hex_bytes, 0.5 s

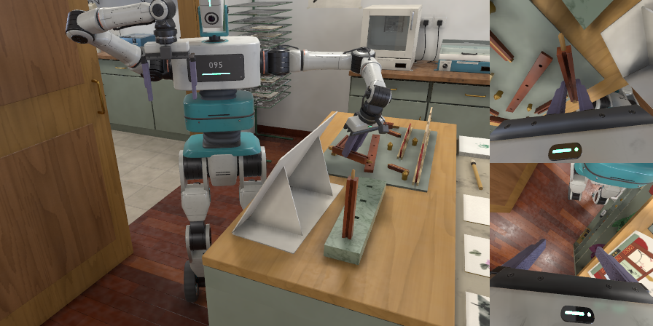R -240 334 1244, 0 100 0, 100 0 5, 128. L 358 583 1324, -20 90 39, -89 0 -46, 23. Base. Camera 663, -1 42 91, 100 3 0

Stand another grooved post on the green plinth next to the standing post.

800800800800800800000BC38E647C8B8BB4A4EFFF800800800
